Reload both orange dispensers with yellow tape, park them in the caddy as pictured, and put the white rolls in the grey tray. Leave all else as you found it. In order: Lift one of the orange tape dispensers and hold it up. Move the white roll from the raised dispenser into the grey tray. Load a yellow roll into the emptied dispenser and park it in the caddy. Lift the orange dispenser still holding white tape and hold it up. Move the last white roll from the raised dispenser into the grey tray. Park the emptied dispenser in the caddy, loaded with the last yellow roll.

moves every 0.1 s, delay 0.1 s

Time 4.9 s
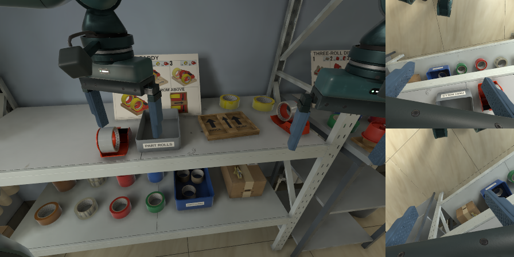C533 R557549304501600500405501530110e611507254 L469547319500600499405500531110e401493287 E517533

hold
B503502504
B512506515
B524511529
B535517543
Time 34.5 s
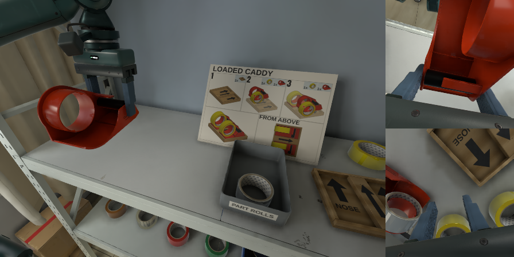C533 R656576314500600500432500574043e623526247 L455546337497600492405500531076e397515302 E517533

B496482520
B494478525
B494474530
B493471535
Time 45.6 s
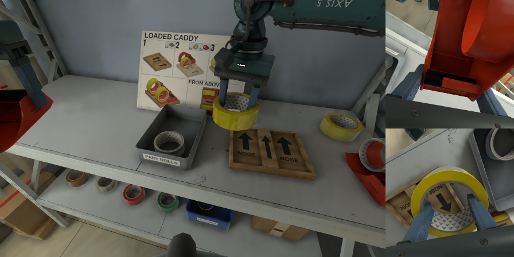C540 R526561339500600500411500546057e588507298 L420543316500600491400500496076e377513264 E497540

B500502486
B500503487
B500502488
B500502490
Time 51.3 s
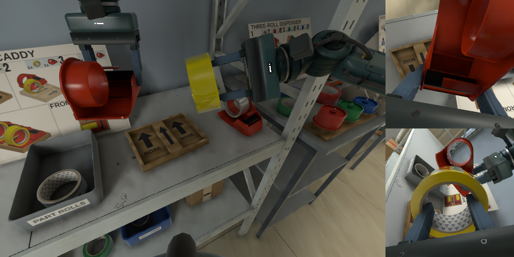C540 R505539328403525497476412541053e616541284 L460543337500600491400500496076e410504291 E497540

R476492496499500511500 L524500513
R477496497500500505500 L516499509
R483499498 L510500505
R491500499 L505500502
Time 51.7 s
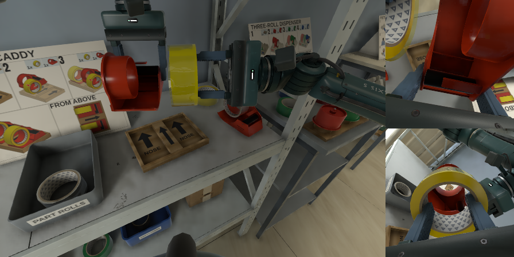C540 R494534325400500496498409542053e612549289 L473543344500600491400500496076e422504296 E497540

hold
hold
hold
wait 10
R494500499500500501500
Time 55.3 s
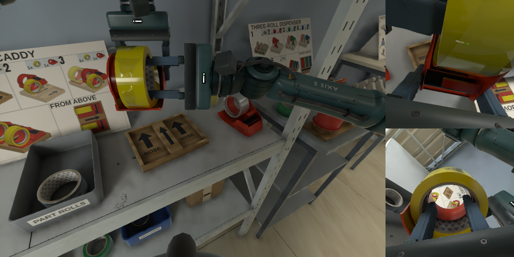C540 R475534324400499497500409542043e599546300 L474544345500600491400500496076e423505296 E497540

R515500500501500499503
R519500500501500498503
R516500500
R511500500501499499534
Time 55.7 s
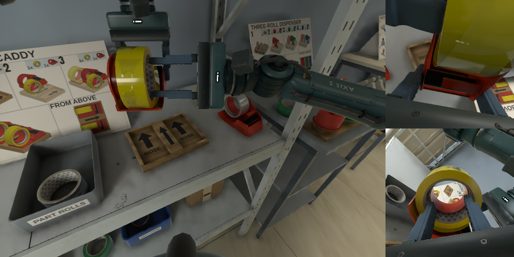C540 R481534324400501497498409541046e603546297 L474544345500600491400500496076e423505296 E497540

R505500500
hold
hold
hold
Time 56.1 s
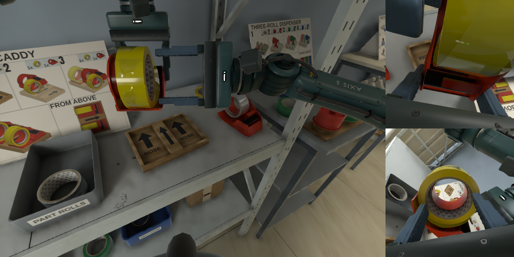C540 R483534324400501496497408540073e605546295 L474544345500600491400500496076e423505296 E497540

hold
R499500500
R494500499
R488500499
R486500499
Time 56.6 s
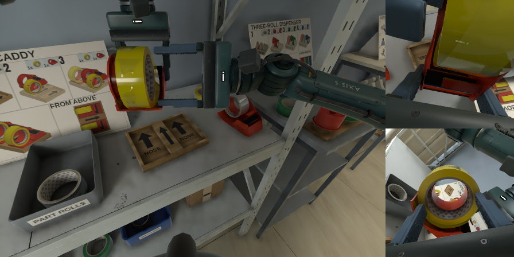C540 R482534324400501496497408540080e604546296 L474544345500600491400500496076e423505296 E497540

R487500500
R488500499
R490500499
R493500499
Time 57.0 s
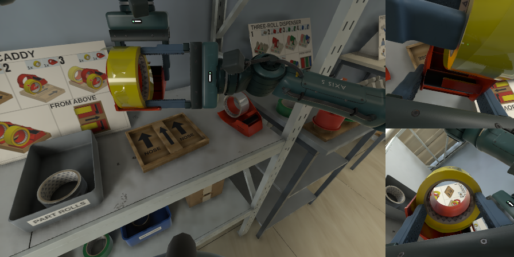C540 R477534324400501496497408540080e600546299 L474544345500600491400500497076e423505296 E497540

hold
hold
R502500499
R508500500
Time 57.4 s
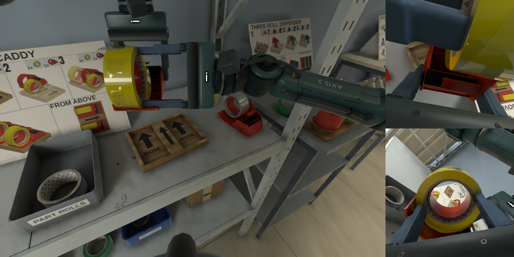C540 R476534324400501496498408540080e599546299 L473544345500600491400500498076e422505296 E497540

R519500501
R528500501e521502484
R532499501
R530499501 L499500500
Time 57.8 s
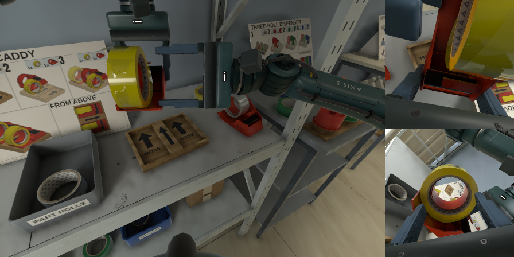C540 R485534324400501496497408540080e605546295 L474544345500600491400500496076e423504296 E497540

R523500501 L498504500500498500500
R514500501 L497510500499496500500
R506500500 L494520501499492500500e492505500
L491529502499488500500e488508500
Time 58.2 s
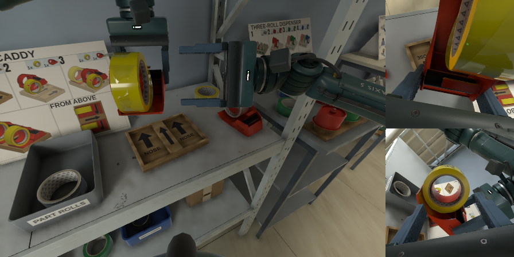C540 R494534325400501496497408540080e611548289 L473547345501600492400500491076e422506297 E497540

L490534502499486500500e486512501
L489537502499485500500e486515502
L489538502499484500500e487515501
L489538502499484500500e488515501
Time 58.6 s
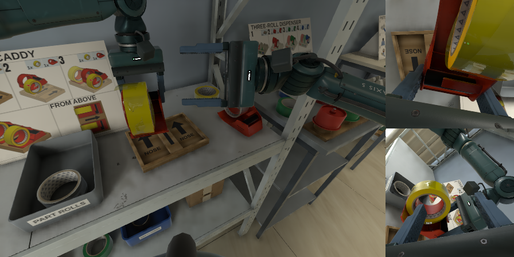C540 R494534325400501496497408540080e612548289 L469563346502600492405500470076e416510297 E497540

L490535501499486500500e489514501
L491532501499487500500e491513501
L493523501499490500500e495509501
L496513500499494499500
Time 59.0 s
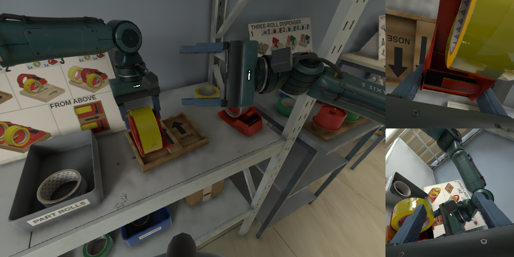C540 R494534325400501496497408540080e612548289 L464579347504600492413499451076e411517297 E497540

L498505500
L500501500499499500500
hold
hold
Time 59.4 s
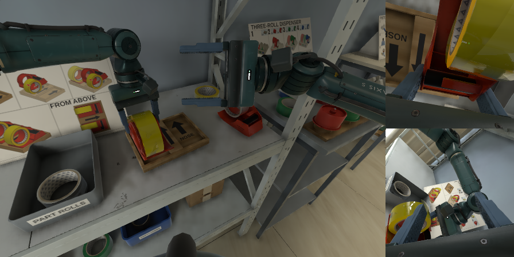C540 R494534325400501496497408540080e612548289 L464581347504600491415499448076e410518297 E497540

hold
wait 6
L497501505
L494504511
L490509517
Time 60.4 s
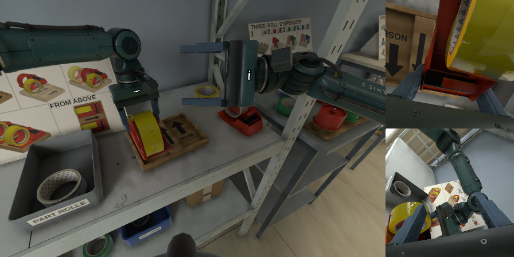C540 R494533325400501496497408540080e612548289 L463581348504600491415499448076e410518298 E497540

L489513520
L493519514
L497523506
L499520502
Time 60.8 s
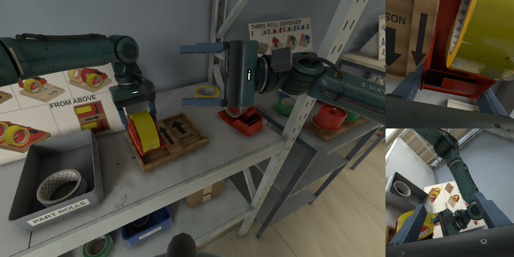C540 R494534325400501496497408540080e612548289 L460587355505599491415499448076e413524300 E497540

L500515500e501504501
L500512499
L500509500
L500505500
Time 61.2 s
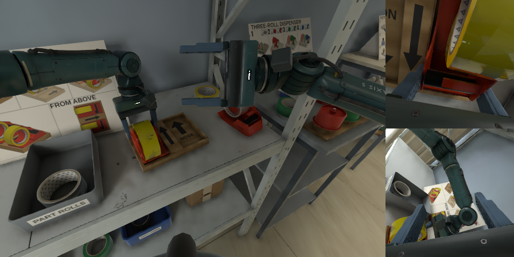C540 R494534325400501496497408540080e612548289 L459595356505600491415499448076e413527301 E497540

hold
hold
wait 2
L500502499500500500519
hold
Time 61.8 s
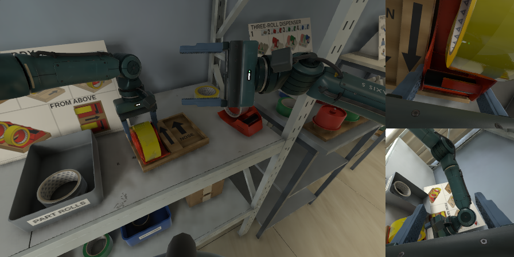C540 R494534325400501496497408540080e612548289 L459596356505599491415499448076e413527301 E497540

hold
hold
R500498500 L500499500
R500492500 L500496501
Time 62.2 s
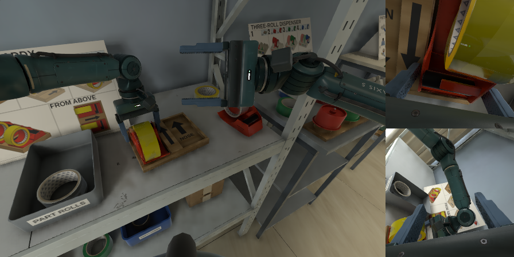C540 R494534325400501496497408540080e612548289 L459597356505599491415499448095e413528301 E497540

R500483500 L500491501
R500471500 L500483501
R500461500e498475503 L499477501e499495499
R500458501500501500500 L499472501e501486497
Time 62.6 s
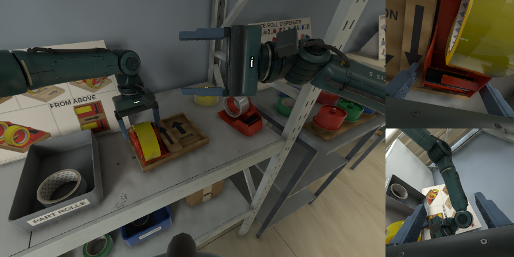C540 R494526325400501496497408540080e611544290 L459593356505599491415499448095e413526301 E497540

R502466504500504498520 L499471501
R507487511499510492500 L500472501
R511507520499516487500 L500477501
R514520525498521484500 L500484501
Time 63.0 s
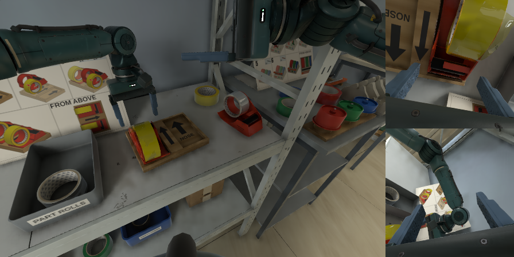C540 R494513326400505501496409540084e611531289 L459582357505600491415500448095e414520300 E497540

R517526528497524483500 L500491500
R519527529495525483500 L500497500
R520528528493525483500
R521528527491525483500
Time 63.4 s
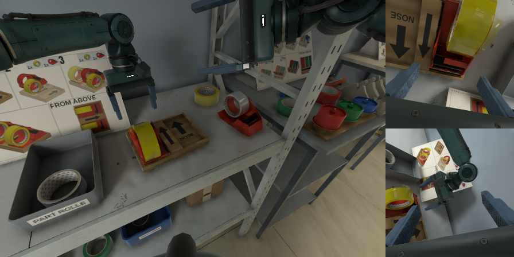C540 R502524339412532536489413548100e613513280 L459575357505599491415499448095e414519299 E497540

R522527527489526483500e469447486
R522527527488526485500e469463497
R522528526487526486500e472480509
R522528525485526488500e476494518
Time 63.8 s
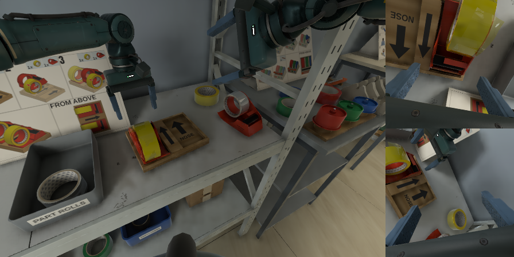C540 R512536351441557557491425565100e603492274 L459575357505599491415499448095e414519300 E497540

R521528523484526489500e478504525
R520528522484525491500e478509528
R520527521483525493500e474506525
R519527520482525494500e471507525
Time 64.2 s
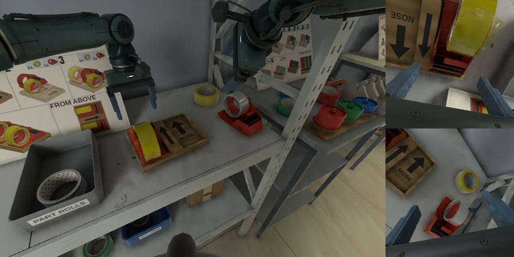C540 R521546360471576559506440580100e593493284 L459576357505599491415499448095e414519299 E497540

R519526519482525496500e474515527
R518526519482525498500e475520527
R518526519482525500500e473521525
R517525518482525501500
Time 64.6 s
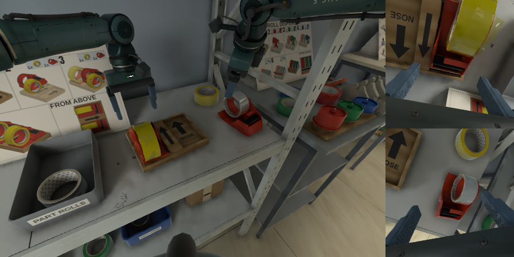C540 R531559371499593538539465585100e581499296 L459576357505599491415499448095e414519299 E497540

R516524518482524503500
R515523517484522505500
R513520515487520505500
R509513511491515504500
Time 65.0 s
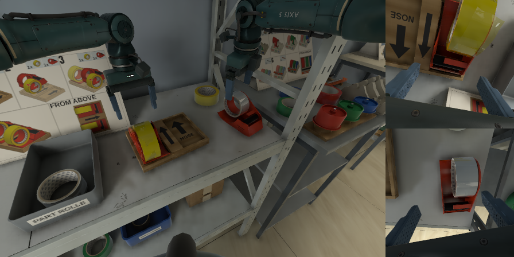C540 R538569378504599510570490571100e569511306 L459575357505599491415499448095e414519299 E497540

R505508508495509502500
R503503504498504501500
R501501501
hold
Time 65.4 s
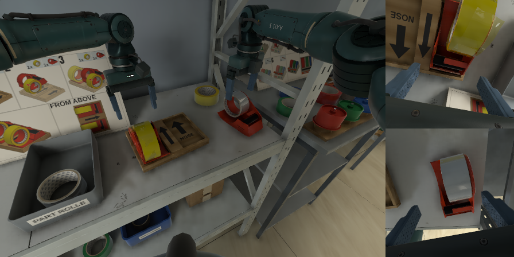C540 R540574382500600499580500560100e561521310 L459575357505599491415499448095e414519299 E497540

hold
hold
R501500500
R503504499
R506509496499500500500
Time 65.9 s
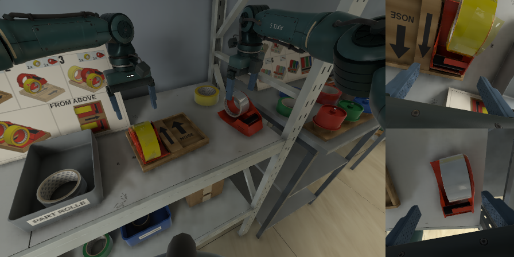C540 R541574382500600500580500560100e562520310 L459575357505599491415499448095e414519299 E497540

R511518492
R514525488499499499500
R515529484e533505495
R514531483500500500500e532505494
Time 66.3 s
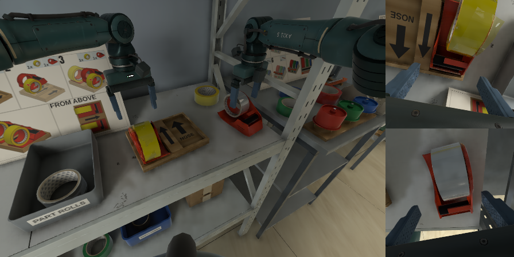C540 R545581378501600499580500560100e569520309 L459575357505599491415499448095e414519299 E497540

R513531483
R511528485
R507521491
R503514496
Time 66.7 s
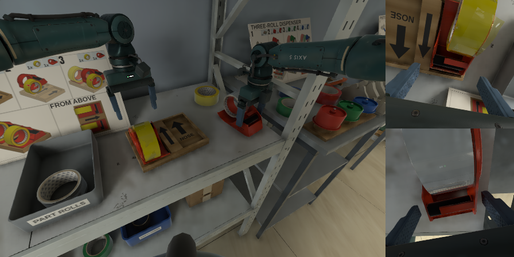C540 R550595371501600499580500560100e582523306 L459576357505599491415499448095e414519300 E497540

R501507499
hold
R500500500
hold
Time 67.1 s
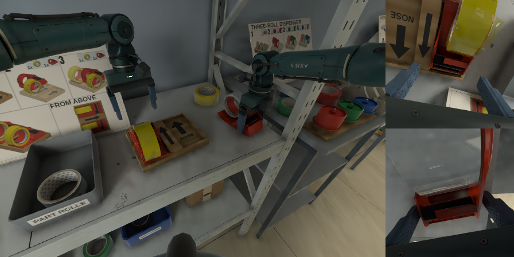C540 R551599370501600499580500560100e583524306 L459576357505599491415499448095e414519300 E497540

R500500500500500500460
hold
hold
hold
hold
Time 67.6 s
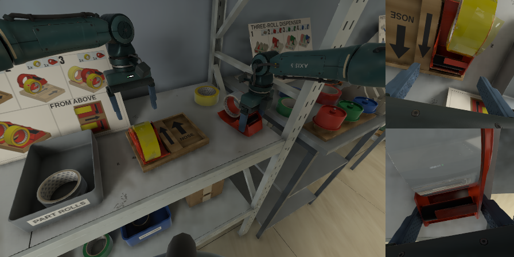C540 R551599370501600499580500560079e583524306 L459576357505599491415499448095e414519299 E497540

hold
R500499500 L500499500
R500495500 L500494500
R500489500 L500487500
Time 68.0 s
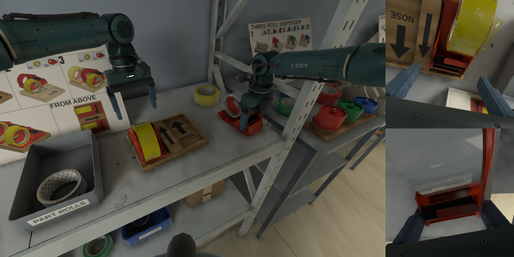C540 R552598370501600498580500560076e583524306 L459575357505599491415499448095e414519299 E497540

R499479500 L500475500
R498472498 L500464500
R495472491500502500500 L500458499e508481495
R491477482500504500500 L502459498500499498460e507481495
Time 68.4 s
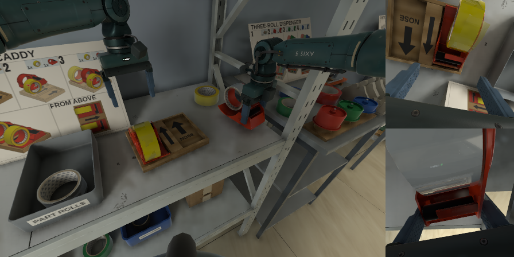C540 R551589369501600499580500560076e583520305 L459563357505599491415500448095e415515299 E497540

R487480473501505500500 L510471493501499491460
R483481467501507500500 L517486487503498483460
R481482463500507501500 L522496483504497476463
R480482462499507501500 L525500481504497473500
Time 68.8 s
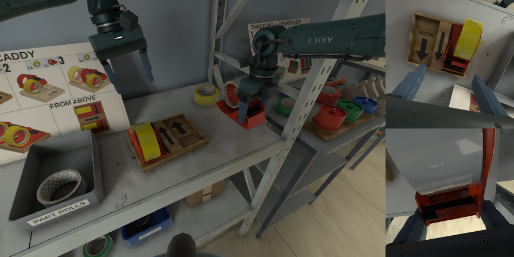C540 R545582359501600500584499554076e588512300 L463552354518598493416512447076e412510295 E497540

R481483463499507500500e504480486 L527500480504496472500e459519482
R481483463500508500500 L527499479505496471500e461522480
R480482462500508500500 L527497478506496471500e464527480
R481481463500507500500 L526497479506497471500e468529480
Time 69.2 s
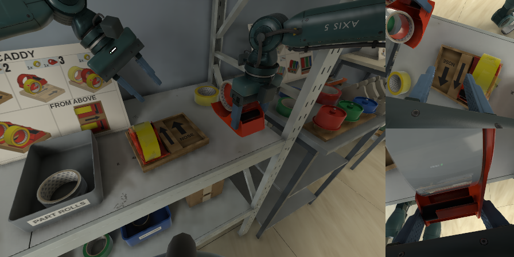C540 R536573340501600500591500542076e591503294 L476552344561579503435552445048e394519288 E497540

R481482463500507501500 L525497479506497471500e473530481
R481483463500507501500 L525497479507496471500e476533481
R481482463499507500500 L524497479507497471500e482534484
R481482464499507500500 L523496479507497472500e486537487
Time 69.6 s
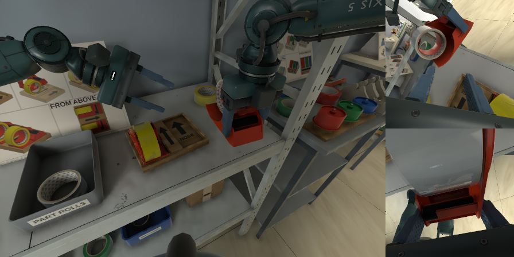C540 R528566323500600500595500532076e591495288 L487550334588545513467579449048e382532280 E497540

R483485467500506500500 L521496480508497473500e493542490
R485487472500505500500 L519496481508497476500e497545492
R490491481500504500500 L513497487505497482500e502540495
R494494489 L508499492503498489500e503531496
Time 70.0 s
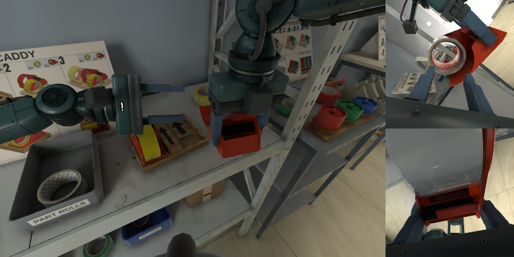C540 R521559310501600500597500523076e588488283 L496548326598508521502590457048e379549275 E497540

R497497495 L504499496502499495500e503518498
Le502506500
hold
hold
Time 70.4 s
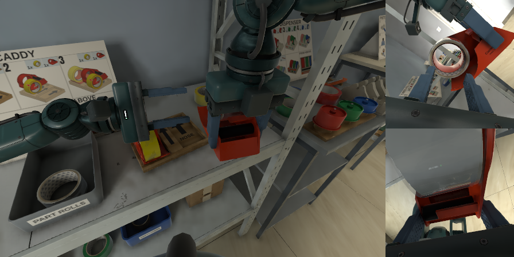C540 R520558308500600499597500522076e587487282 L497548324598500522509591459048e379557274 E497540

L505500501
L511499502
L521498504501499500500
L529497506
